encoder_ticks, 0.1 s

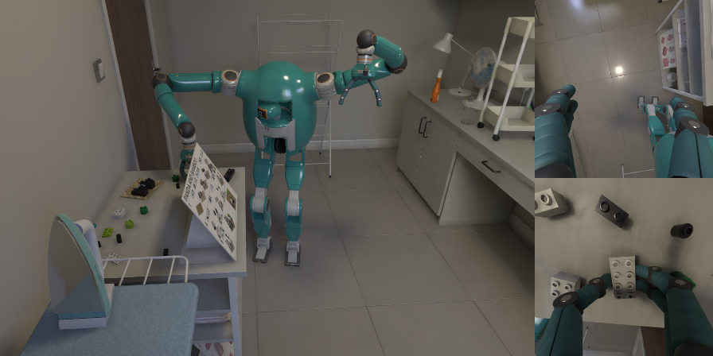R joints 81 90 -86 118 -98 61 -63, 398 -351 771, 0 0 -100, 39 -92 0, 28, tips 0 -23 146, 12 22 147, -12 22 147. L joints 86 114 -28 117 -61 102 -52, 359 379 1152, 22 0 -97, 0 -100 0, 126, tips 0 75 145, 12 -74 147, -12 -74 147. Torso joints 427. Base. Camera 1831 260 1618, -86 -15 -49, -17 99 -1
2972,3073,1070,3393,936,2742,1327,28,0,-23,146,12,22,147,-12,22,147,3024,3349,1734,3380,1350,3213,1459,126,0,75,145,12,-74,147,-12,-74,147,427,0,0,2048

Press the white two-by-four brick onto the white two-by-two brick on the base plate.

2972,3073,1070,3392,936,2742,1327,12,0,-9,140,12,12,143,-12,14,144,3024,3349,1734,3380,1350,3213,1459,126,0,75,145,12,-74,147,-12,-74,147,427,0,0,2048
